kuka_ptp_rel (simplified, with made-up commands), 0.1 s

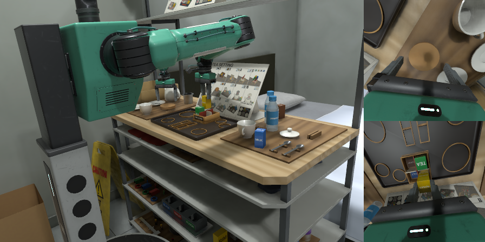R joints 96 10 -107 82 98 -75 74, 610 34 124, 0 0 -100, 6 100 0, 30. L joints 75 58 -85 98 -99 83 -113, 589 362 71, 0 0 -100, -45 89 0, 110. Torso joints 688. Base. Camera -306 -942 427, 58 76 -30, 78 -63 -8

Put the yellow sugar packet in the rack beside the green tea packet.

R: PTP_REL {A1 -0.12, A2 -0.01, A3 -0.01, A4 -0.07, A5 -0.06, A6 0.03, A7 -0.31}
R: GRIP(0.2)
